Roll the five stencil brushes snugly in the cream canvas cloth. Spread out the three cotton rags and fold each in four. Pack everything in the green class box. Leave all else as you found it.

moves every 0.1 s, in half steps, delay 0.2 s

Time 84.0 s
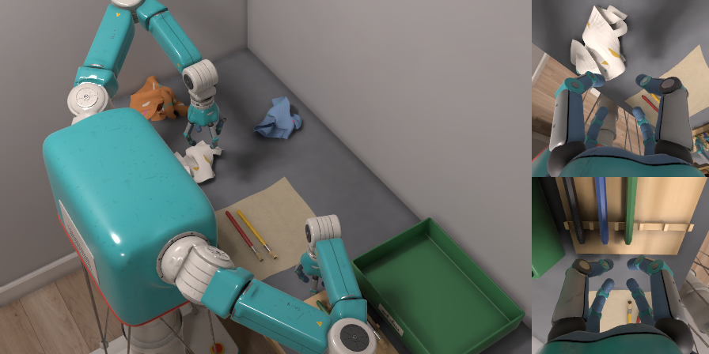C549 R542855466500600500403500524030t500478623i522500623m500522623r478500623e546797394 L467828567500600500584500555059t500537623i536500623m500464623r464500623e419754617

R538502422
R533508429
R527516440
R517528464
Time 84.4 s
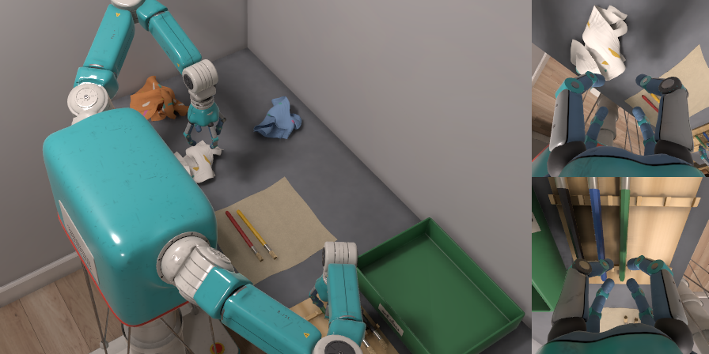C549 R550855448500600501403500524030t500478623i522500623m500522623r478500623e537785379 L467828567500600500584500555059t500537623i536500623m500464623r464500623e419754617

R507536486
R501534498
R501524498
R498510499
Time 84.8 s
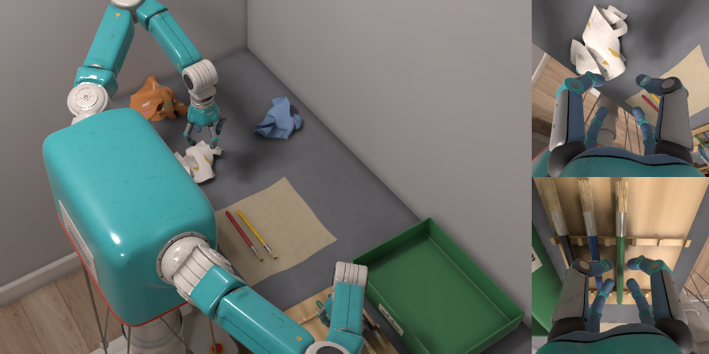C549 R554861440500600500403500524030t500478623i522500623m500522623r478500623e533783375 L467828567500600500584500555059t500537623i536500623m500464623r464500623e419754617

hold
hold
R498498499
Rt500504500i496500500m500495500r504500500
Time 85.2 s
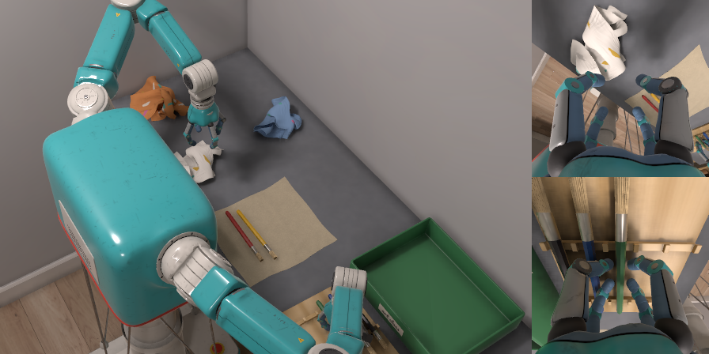C549 R554865439500600500403500524030t500478623i522500623m500522623r478500623e534785375 L467828567500600500584500555059t500537623i536500623m500464623r464500623e419754617

Rt500505500i495500500
Rt500505500i495500500m500495500r505500500
Rt500501499i497500499m500497499r502500499
Rt500505498i492500497m500492497r507500497
Rt500508496i488500494m500488494r511500495
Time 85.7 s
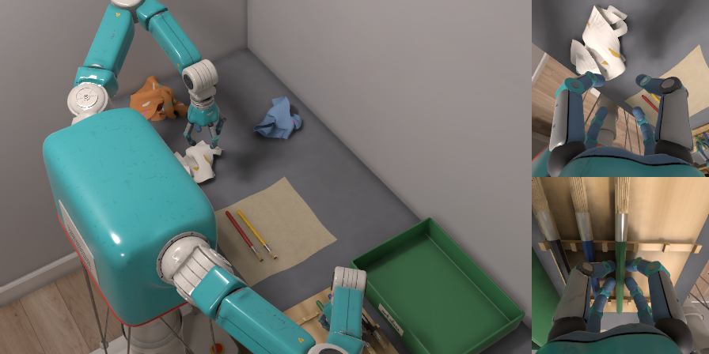C549 R554865439500600500403500524022t500483623i518500623m500518623r481500623e534785375 L467828567500600500584500555059t500537623i536500623m500464623r464500623e419754617

Rt500509496i488500494m500487494r512500494
Rr511500495
Rm500489495
Rm500490495
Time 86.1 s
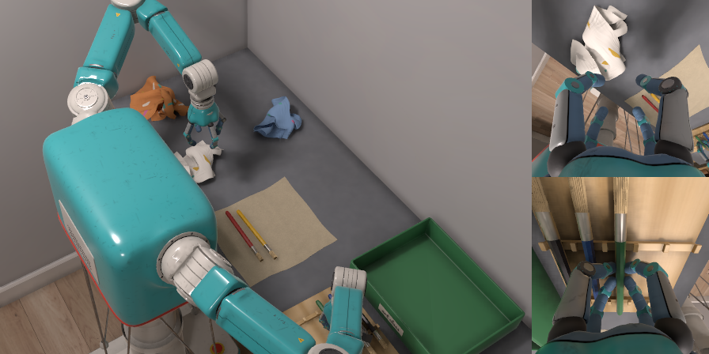C549 R554865439500600500403500524016t500485622i515500622m500515622r484500622e534785375 L467828567500600500584500555059t500537623i536500623m500464623r464500623e419754617

hold
R500496500
R501488503
R501480503
R501476504
R501474504
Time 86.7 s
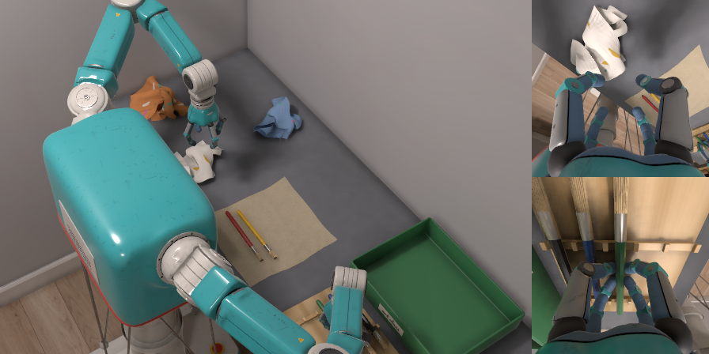C549 R554864440500600500403500524016t500485622i515500622m500514622r484500622e534785375 L467828567500600500584500555059t500537623i536500623m500464623r464500623e419754617

R501474504
R501480503
R501488503
hold
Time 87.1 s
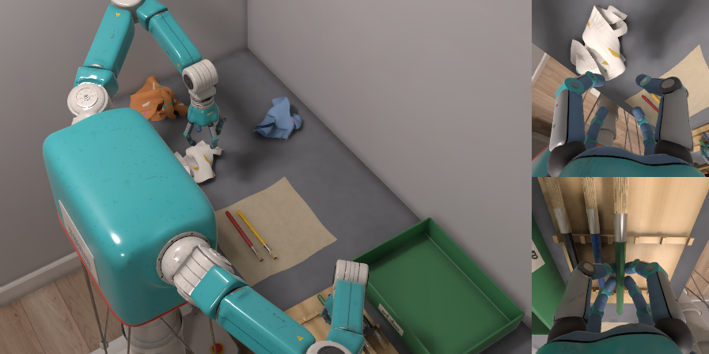C549 R554859441500600500403500524016t500485622i515500622m500514622r484500622e534782376 L467828567500600500584500555059t500537623i536500623m500464623r464500623e419754617

hold
hold
R494496506
R490496516
R486496527
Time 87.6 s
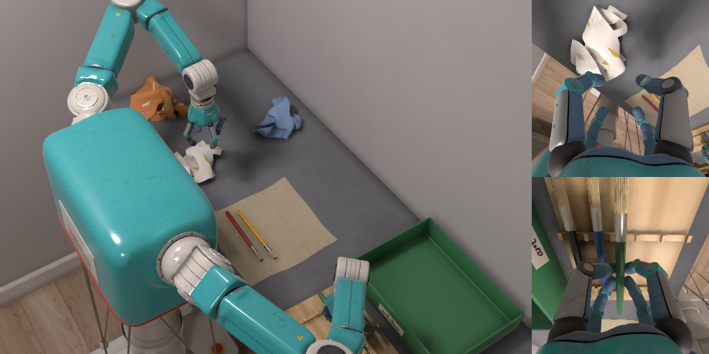C549 R555858441500600500403500524016t500485622i515500622m500514622r484500622e534782376 L467828567500600500584500555059t500537623i536500623m500464623r464500623e419754617

R480496533
R476494540
R473492548500498500500
R471492553
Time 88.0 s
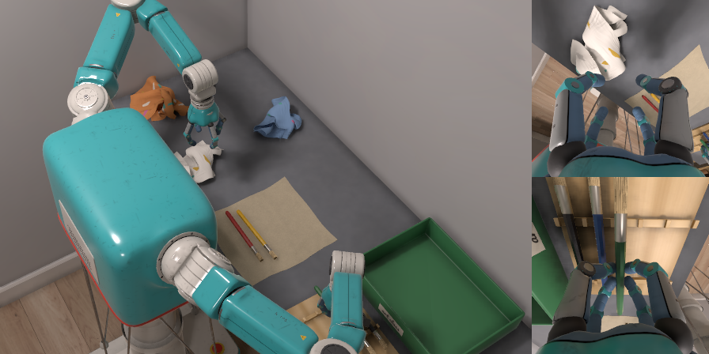C549 R552858447500600500403500524016t500485622i515500622m500514622r484500622e537786378 L467828567500600500584500555059t500537623i536500623m500464623r464500623e419754617

R470494557e530536548
R469494559e530532553
R467492558500498500500
R465494558
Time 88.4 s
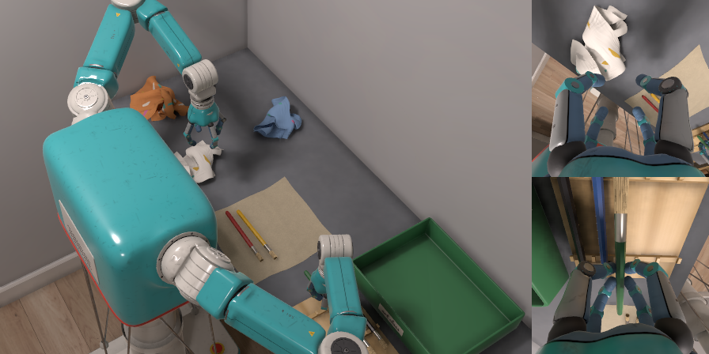C549 R546857458500600500403500523016t500485622i515500622m500514622r484500622e542793387 L467828567500600500584500555059t500537623i536500623m500464623r464500623e419754617

R463494557i490499496r510499496
R462496555
R458496553
R455498550i490499495m499490495r511499495
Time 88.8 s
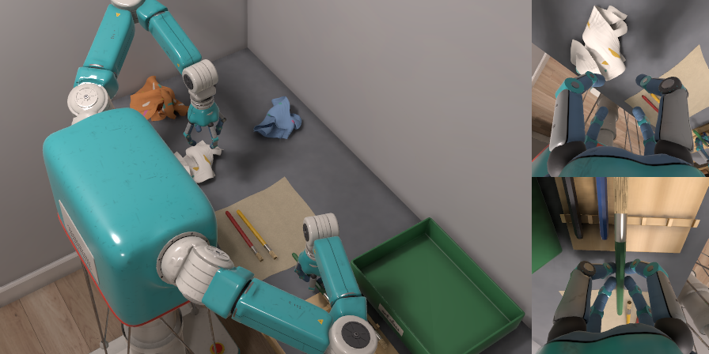C549 R539856471500600500402500522016t500485622i515500622m500514622r484500622e548800400 L467828567500600500584500555059t500537623i536500623m500464623r464500623e419754617

R453498549
R451498549
R452498547
R452498547
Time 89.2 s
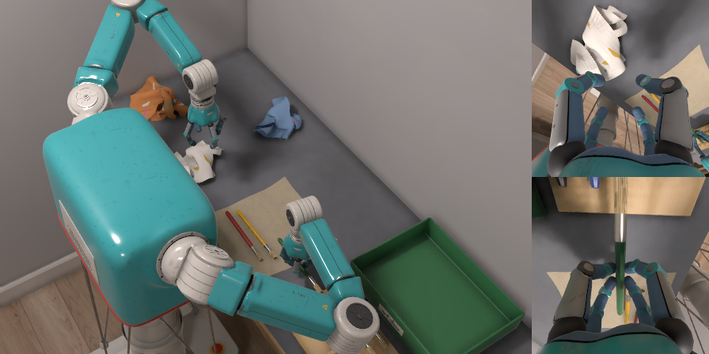C549 R530856483500600500402500522016t500485622i515500622m500514622r485500622e551807414 L467828567500600500584500555059t500537623i536500623m500464623r464500623e419754617

R452498547
R453498549
R451498549
R451498549i491499495m499490495r511499495
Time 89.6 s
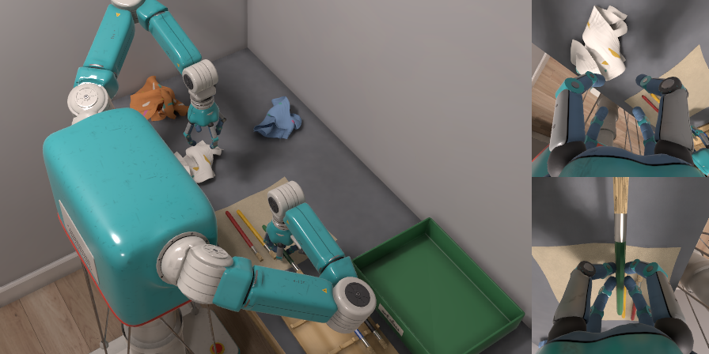C549 R520856493500600500402500522016t500485622i515500622m500514622r485500622e551812429 L467828567500600500584500555059t500537623i536500623m500464623r464500623e419754617

R452500547i491499495m499490495r511499495e487506569
R451498549i491499495m499490495r511499495e490486571
R452500547i491499496m499490495r511499495e487482568
R459510539i491499496m499490495r511499495e484498554
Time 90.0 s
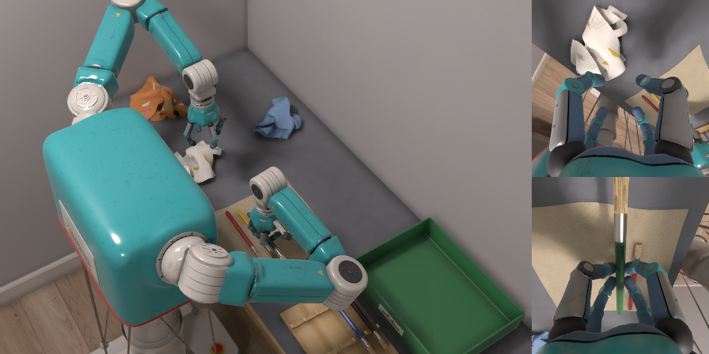C549 R510857504500600500402500522016t500485622i515500622m500514622r485500622e549814445 L467828567500600500584500555059t500537623i536500623m500464623r464500623e419754617

R469522529i491499496m499490495r511499495
R481528517i490499496r511499495
R489530507i490499496r511499495
R496526501i490499495m499490495r511499494
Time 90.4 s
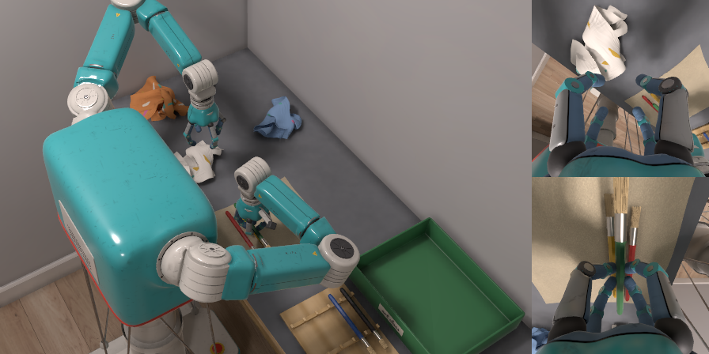C549 R501861514501600500402501522016t500485622i515500622m500514622r485500622e545814458 L467828567500600500584500555059t500537623i536500623m500464623r464500623e419754617

R498518499i490499495m499490495r511499495
Ri490499495m499490495r511499495
R498500499499500502500i490499495m499490495r510499495
Ri490498495m499490495r511499494
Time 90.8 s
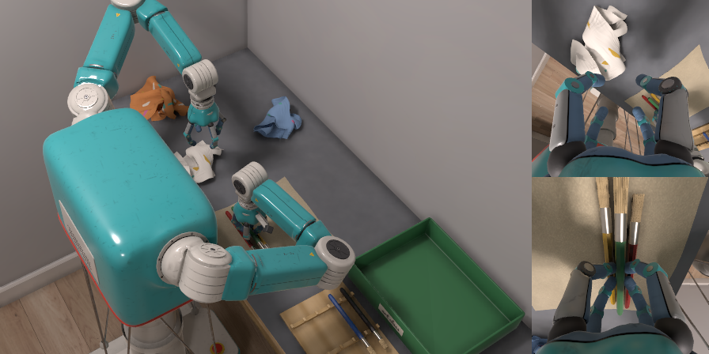C549 R500866514501600500402501522016t500485622i515500622m500514622r485500622e544816458 L467828567500600500584500555059t500537623i536500623m500464623r464500623e419754617

Ri490498495m499490495r511498494
Rt500506498i493499497m499492497r508499497
Rt500502499i497500499m500497499r503500499
Rt500499500i501500500m500501500r499500500
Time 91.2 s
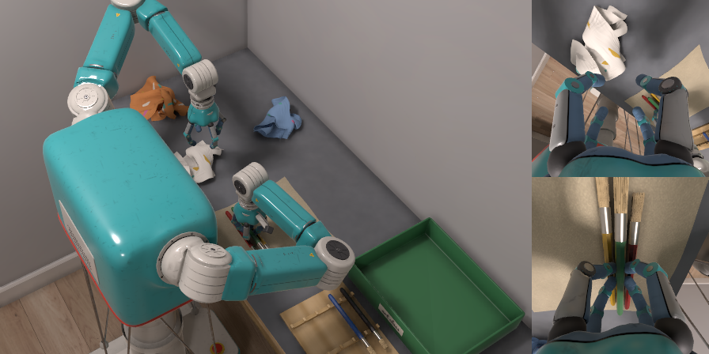C549 R500866514500600500402500522016t500485622i515500622m500514622r485500622e544817457 L467828567500600500584500555059t500537623i536500623m500464623r464500623e419754617

Rt500498500i502500500m500502500r498500500
Rt500498500i502500500r498500500
Rt500498500
Rm500501499
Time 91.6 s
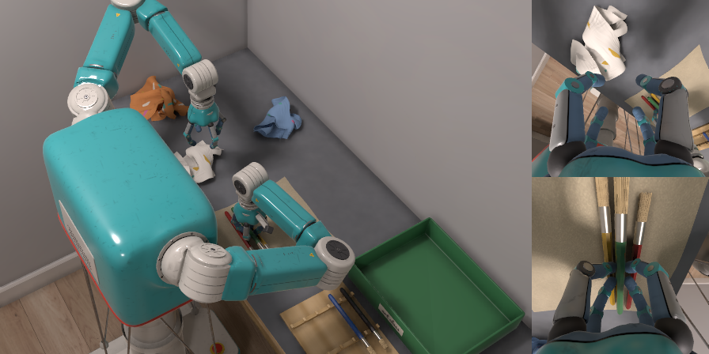C549 R500866514500600500402500522019t500484622i517500623m500516623r483500622e544817457 L467828567500600500584500555059t500537623i536500623m500464623r464500623e419754617

Rt500498500i500500499
hold
Rr499500500
hold
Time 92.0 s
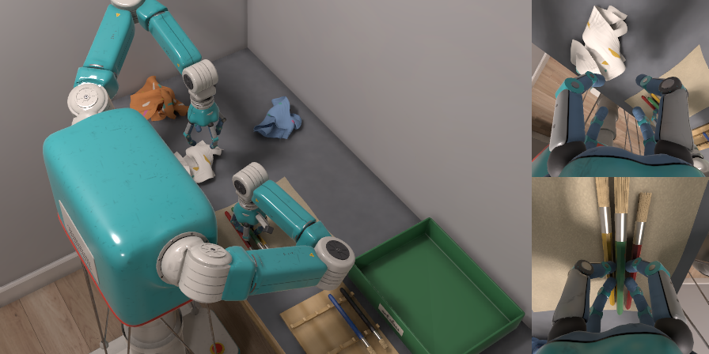C549 R500866514500600500402500522022t500482622i518500623m500518622r482500622e544817457 L467828567500600500584500555059t500537623i536500623m500464623r464500623e419754617

hold
hold
hold
R498488499t500498501i501500501r499500500
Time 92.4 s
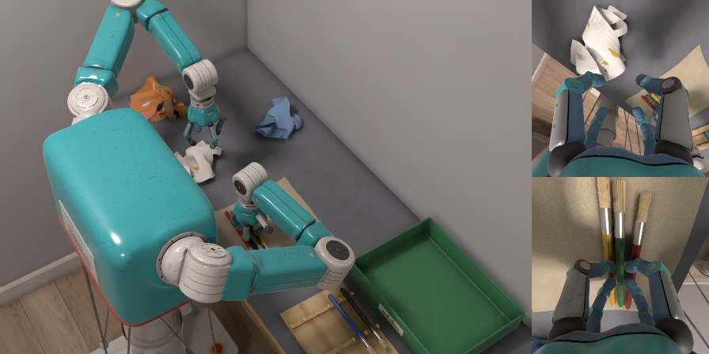C549 R500866514500600500402500522023t500482622i518500622m500518622r482500622e544817457 L467828567500600500584500555059t500537623i536500623m500464623r464500623e419754617

R499476497m500501500
R504464495i502500500m500502500
R511458487i502500500m500503501r498500500
R528466469i503500500r498500501
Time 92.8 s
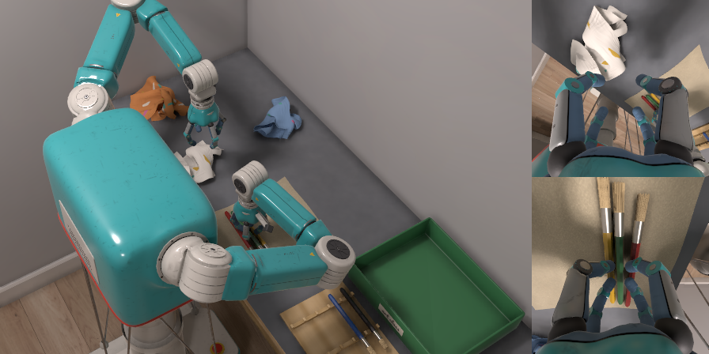C549 R500864514500600500402500522024t500480622i518500623m500518622r481500622e544816458 L467828567500600500584500555059t500537623i536500623m500464623r464500623e419754617

R544482454t500499501i502500501m500502501
R554492442
R558494437501500498500
R560492436
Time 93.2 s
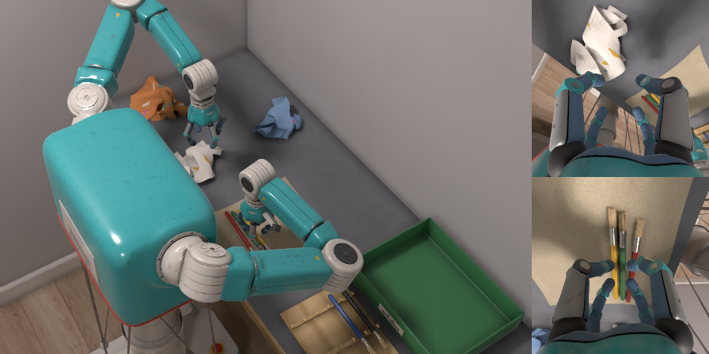C549 R506857508500600500403500522028t500479623i521500623m500521623r479500623e548812451 L467828567500600500584500555059t500537623i536500623m500464623r464500623e419754617

R560492436500502500500
R560494436
R558494437
R560494438
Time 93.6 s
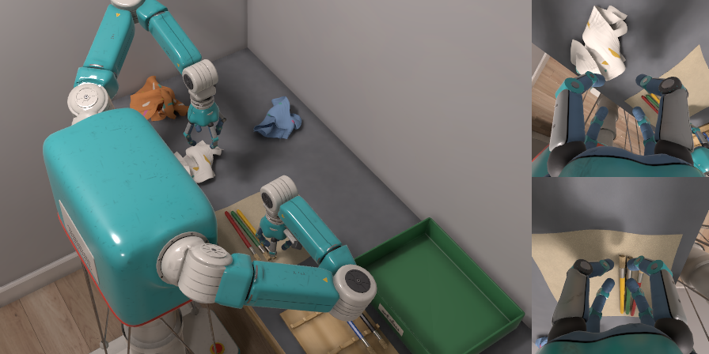C549 R519856494500600500403500523029t500479623i521500623m500521623r479500623e552808431 L467828567500600500584500555059t500537623i536500623m500464623r464500623e419754617

R560494438e491464415
R558494436499502497500e488458418
R558494436
R556496435
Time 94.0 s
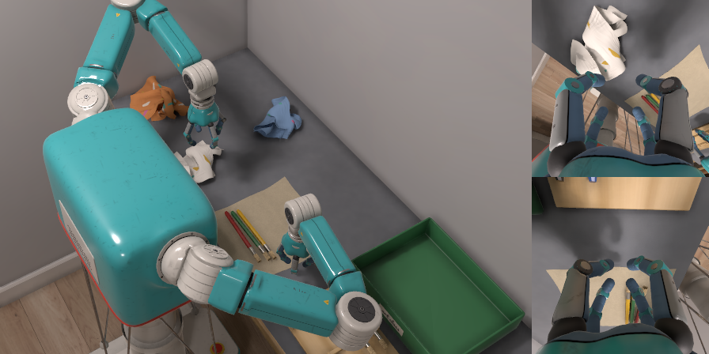C549 R531855481499600500403499523029t500479623i521500623m500521623r479500623e552802411 L467828567500600500584500555059t500537623i536500623m500464623r464500623e419754617

R556498435
R555500432
R555500432
R553500434
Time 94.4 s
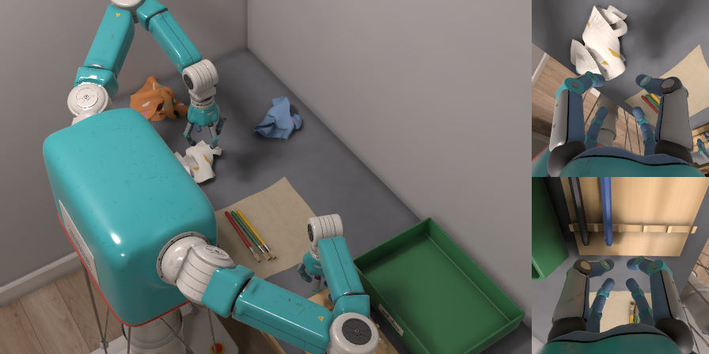C549 R544855466500600500403500524029t500479623i521500623m500521623r479500623e547793395 L467828567500600500584500555059t500537623i536500623m500464623r464500623e419754617

R552502435500500500500
R548508440
R540516450
R525528471
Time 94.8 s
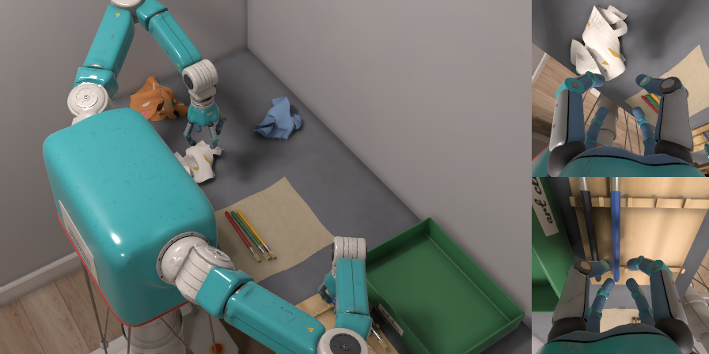C549 R557856450500600500403500524029t500479623i521500623m500521623r479500623e539784381 L467828567500600500584500555059t500537623i536500623m500464623r464500623e419754617

R508538488
R501534496500500500500
R500522500
R498510499
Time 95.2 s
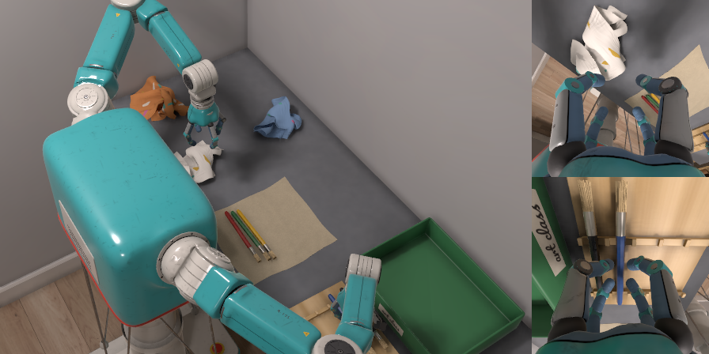C549 R561861444500600500403500524029t500479623i521500623m500521623r479500623e538786380 L467828567500600500584500555059t500537623i536500623m500464623r464500623e419754617

hold
hold
hold
Rt500506500i495500500m500496500r505500500
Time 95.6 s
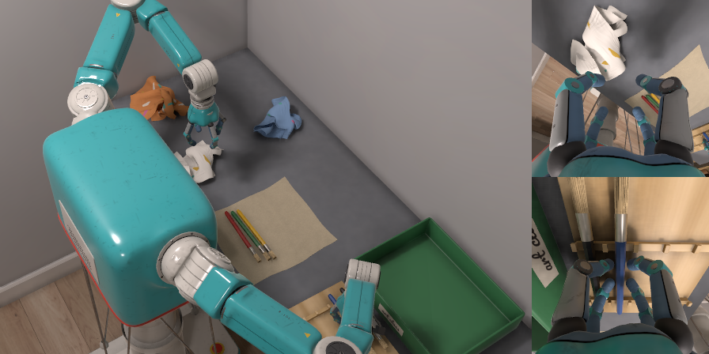C549 R562865444500600500403500524029t500479623i521500623m500521623r479500623e538788380 L467828567500600500584500555059t500537623i536500623m500464623r464500623e419754617

hold
Ri495500500m500495500r505500500
Rt500503498i495500498m500496498r504500498
Rt500506497i491500496m500492496r508500496
hold
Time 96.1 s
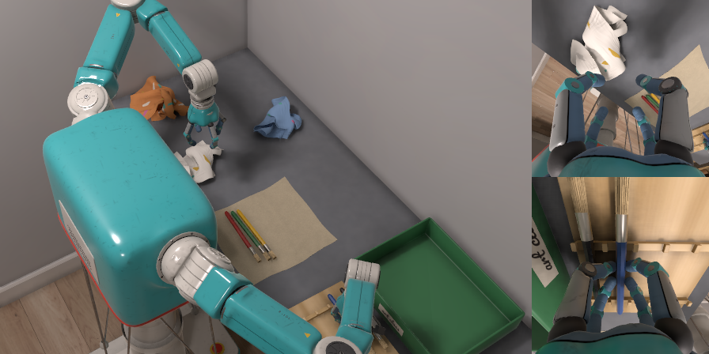C549 R561865444500600500403500524020t500484624i518500624m500517623r483500623e538787380 L467828567500600500584500555059t500537623i536500623m500464623r464500623e419754617

Rt500506497i491500496m500493497r507500497
Rt500506497i490500495m500492497r508500496
hold
R498492499t500506497r508500496
